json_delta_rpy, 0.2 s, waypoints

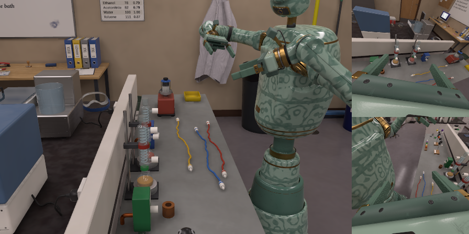R 312 -93 444, -22 88 -43, 93 32 19, 110. L 348 407 474, 83 -39 -40, -41 -91 3, 110. Base. Camera 601 1414 711, -4 -93 -36, -100 5 0

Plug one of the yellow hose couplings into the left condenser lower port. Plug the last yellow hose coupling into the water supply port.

{"right": {"position": {"x": 15.6, "y": -0.3, "z": -8.7}, "rotation": {"roll": 1.8, "pitch": 2.5, "yaw": -2.5}, "grip": 0.64}, "left": {"position": {"x": 5.3, "y": -7.2, "z": -2.7}, "rotation": {"roll": -2.7, "pitch": -0.9, "yaw": -3.5}, "grip": 0.64}, "base": {"forward": -0.1, "left": 0.3, "turn_left": 0.0}}
